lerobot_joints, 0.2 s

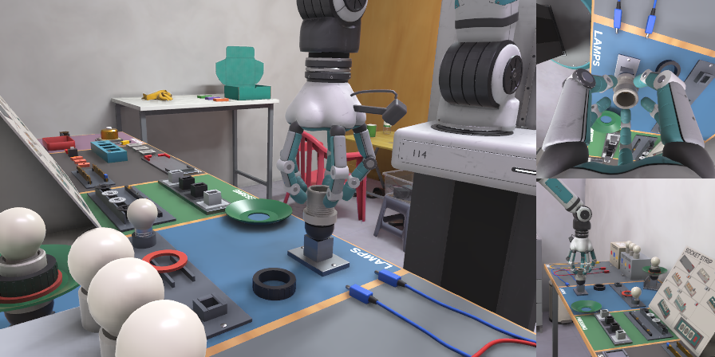R joints 10 6 127 0 46 43, 455 -67 111, 0 0 -100, 60 -80 0, 51, tips 0 -33 146, 31 -11 147, 20 27 147, -19 27 147, -31 -10 147. Torso joints 619. Camera 928 259 289, -71 -64 -28, -67 74 2
{"j1.pos": 9.7, "j2.pos": 6.4, "j3.pos": 126.9, "j4.pos": -0.1, "j5.pos": 46.4, "j6.pos": 43.2, "grip.pos": 32, "thumb_x.pos": 0.0, "thumb_y.pos": -33.4, "thumb_z.pos": 146.3, "index_x.pos": 31.4, "index_y.pos": -10.5, "index_z.pos": 146.6, "middle_x.pos": 20.1, "middle_y.pos": 27.4, "middle_z.pos": 146.8, "ring_x.pos": -19.3, "ring_y.pos": 27.1, "ring_z.pos": 146.8, "little_x.pos": -31.3, "little_y.pos": -10.2, "little_z.pos": 146.8, "t1.pos": 618.5}

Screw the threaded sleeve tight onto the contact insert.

{"j1.pos": 9.8, "j2.pos": 6.5, "j3.pos": 127.0, "j4.pos": 0.0, "j5.pos": 46.3, "j6.pos": 16.6, "grip.pos": 32, "thumb_x.pos": 0.0, "thumb_y.pos": -33.1, "thumb_z.pos": 146.3, "index_x.pos": 31.2, "index_y.pos": -10.6, "index_z.pos": 146.7, "middle_x.pos": 19.8, "middle_y.pos": 27.4, "middle_z.pos": 147.0, "ring_x.pos": -19.1, "ring_y.pos": 27.0, "ring_z.pos": 146.8, "little_x.pos": -31.9, "little_y.pos": -10.4, "little_z.pos": 146.2, "t1.pos": 618.5}
